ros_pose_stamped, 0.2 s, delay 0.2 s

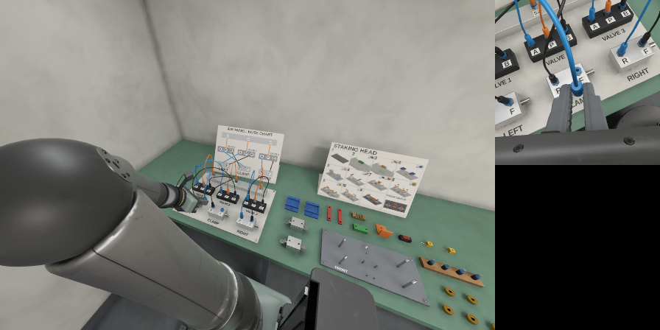R 300 -250 196, -22 -62 -75, -95 32 0, 11. Base. Head -67 39. Camera -34 72 730, 31 -71 -63, -92 -40 0
pose: {position: {x: 0.2996, y: -0.2502, z: 0.1961}, orientation: {x: 0.545, y: -0.761, z: 0.204, w: 0.287}}
gripper: {position: 0.0114}
base: {forward: 0.0000, left: 0.0000, turn_left: 0.000}
head: {pan: -1.161, tilt: 0.680}

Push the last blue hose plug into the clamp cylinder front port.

pose: {position: {x: 0.2975, y: -0.2643, z: 0.1210}, orientation: {x: 0.546, y: -0.762, z: 0.203, w: 0.284}}
gripper: {position: 0.0000}
base: {forward: 0.0001, left: 0.0000, turn_left: 0.000}
